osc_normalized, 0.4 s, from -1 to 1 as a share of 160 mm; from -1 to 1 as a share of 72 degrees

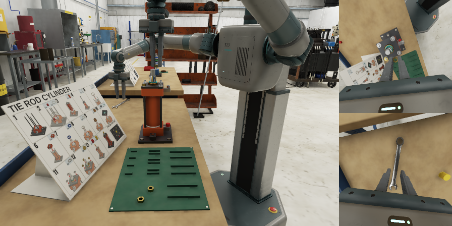R 483 -627 45, 0 0 -100, -66 76 0, 34. L 523 -58 323, 1 0 -100, -70 72 0, 16. Base. Camera 962 745 430, -50 -80 -33, -85 53 1

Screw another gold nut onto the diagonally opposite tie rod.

[0.000, 0.000, 0.000, 0.000, 0.000, 0.000, 0.47, -0.161, -0.170, -0.298, 0.000, -0.001, 0.175, 1.00, 0.000, 0.000, 0.000]
